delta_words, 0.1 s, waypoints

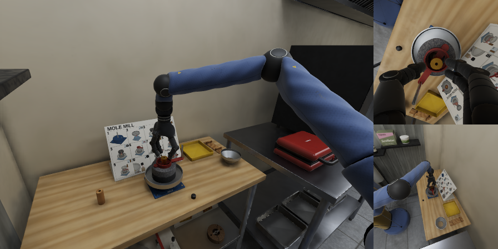R -88 476 742, 1 100 1, -87 0 49, 45, tips 0 -35 177, 15 32 178, -15 33 179. Base. Camera 666, 2 39 92, 100 -5 0

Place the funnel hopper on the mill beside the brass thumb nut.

R right 9 up 19 near 1 cw 1 open 28t500482500i500519500m500518500 B500500500
